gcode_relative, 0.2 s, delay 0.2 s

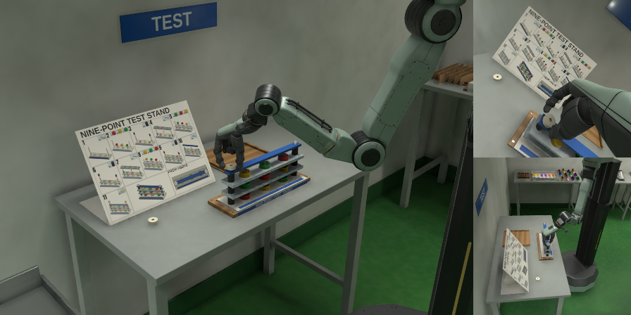R 584 193 160, 0 0 -100, 93 -38 0, 9, tips 3 37 150, 37 77 150, 8 53 84, -14 50 75. Base. Camera 25 1521 863, 34 -84 -43, -93 -38 0

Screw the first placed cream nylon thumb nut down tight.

G91 G1 X0.0 Y0.0 Z0.0 A0.0 B0.0 C0.0 S0.0
M100 (thumb) 7.1 2.5 0.8
M100 (index) -1.8 -3.4 -1.2
